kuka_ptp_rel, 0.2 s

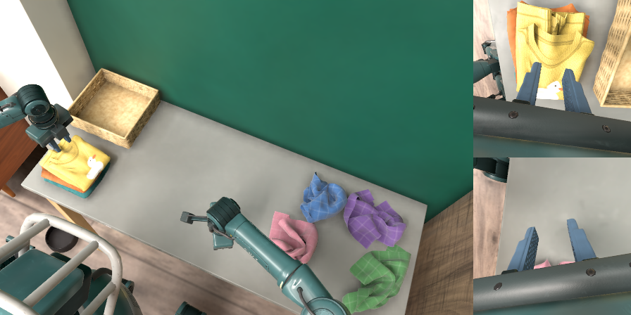R joints 130 49 -120 125 -71 71 -53, 375 -172 893, 8 9 -99, 86 50 12, 40. L joints 128 65 -118 103 105 -94 -66, 430 352 924, 0 3 -100, 98 -18 0, 30. Torso joints 250. Base. Camera 75 -297 1911, 46 15 -88, 39 -92 5

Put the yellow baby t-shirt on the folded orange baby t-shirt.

L: PTP_REL {A1 0.82, A2 3.90, A3 -2.52, A4 -4.19, A5 1.26, A6 1.53, A7 -2.81}
